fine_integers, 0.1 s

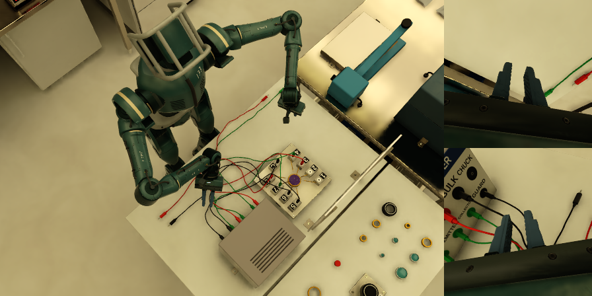R 447 -218 137, 46 -58 -67, -79 -62 -1, 20. L 405 353 116, 7 23 -97, -96 -26 -13, 20. Base. Camera 786 -447 1783, -27 25 -93, 69 72 -1
44696,-21774,13670,23302,-11389,10396,2008,40467,35313,11571,-23272,17521,1260,2007,0,0,0

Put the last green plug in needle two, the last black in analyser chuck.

42197,-25724,12212,21066,-13907,9392,2007,36025,37783,10727,-20931,17459,4244,2007,20,-1,1
